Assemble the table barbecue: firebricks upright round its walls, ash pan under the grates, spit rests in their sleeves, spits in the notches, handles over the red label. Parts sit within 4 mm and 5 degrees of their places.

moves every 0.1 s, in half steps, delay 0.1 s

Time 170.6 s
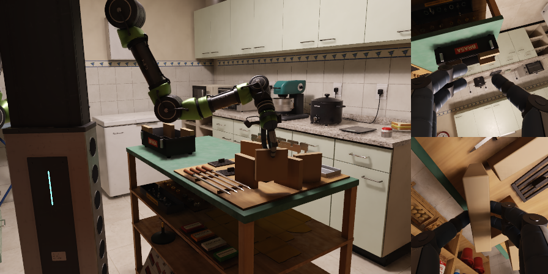C512 R560569524511599501490500600019t500482644i512518646m488518646e468534550 L352538640557560556455466583033t500526646i512475647m488475647e315534513

R487362511502496501500
R464394540502482501500
R436432571502468501500t500522490m500481492
R413466597500458500500
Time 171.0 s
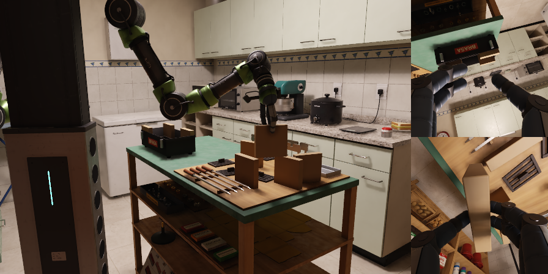C512 R559548526511599501488500599019t500482644i512518647m488518646e473531550 L352538640557560556455466583033t500526646i512475647m488475647e315534513

R402484611500454500500
R400490615500450500500
R399494616502450501500
R400496615502450501500
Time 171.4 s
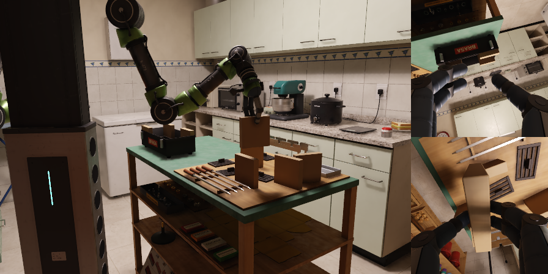C512 R545544542511599504465500594019t500482644i512518647m488518646e461536555 L352538640557560556455466583033t500526646i512475647m488475647e315534513

R399498612502450501500
R399498612501450503500
R398496614501450503500
R398494614502450501500
